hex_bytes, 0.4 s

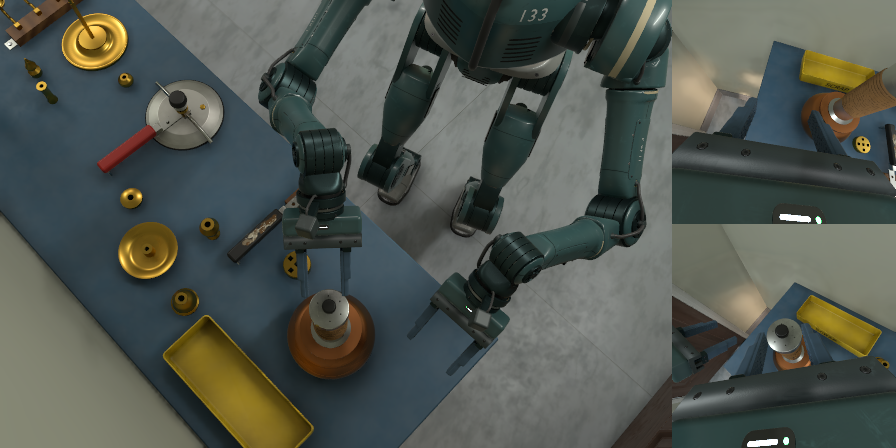R -25 952 227, 2 66 -75, -100 -1 -4, 49. L 149 1060 149, -52 66 -54, -73 0 69, 72. Base. Camera 2047, -1 95 32, 100 1 0

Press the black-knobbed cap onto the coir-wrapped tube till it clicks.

67A9F25058B17C97635C6800800800800800800580800800800
